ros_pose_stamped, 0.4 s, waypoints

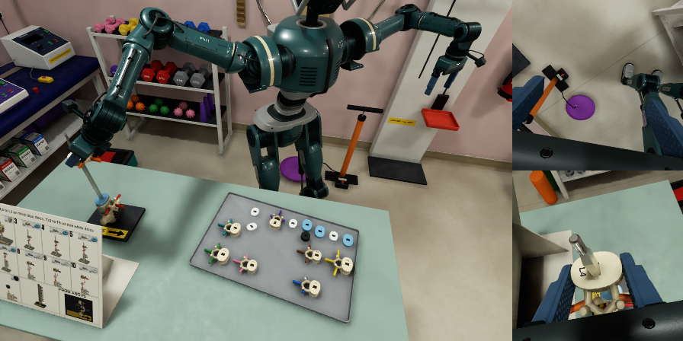R 82 -800 315, -45 -55 -70, -77 64 0, 49. L 294 469 313, 1 0 -100, 0 -100 0, 110. Base. Camera 820 -665 840, -61 36 -70, 49 87 2
right_pose: {position: {x: 0.0819, y: -0.8000, z: 0.3153}, orientation: {x: 0.395, y: -0.834, z: 0.163, w: 0.349}}
right_gripper: {position: 0.0487}
left_pose: {position: {x: 0.2935, y: 0.4693, z: 0.3133}, orientation: {x: 1.000, y: 0.002, z: 0.004, w: 0.001}}
left_gripper: {position: 0.1100}
base: {forward: 0.0000, left: 0.0000, turn_left: 0.000}

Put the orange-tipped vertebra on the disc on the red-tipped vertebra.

right_pose: {position: {x: 0.0821, y: -0.7995, z: 0.2054}, orientation: {x: 0.395, y: -0.835, z: 0.163, w: 0.347}}
right_gripper: {position: 0.0426}
base: {forward: -0.0002, left: 0.0001, turn_left: 0.000}
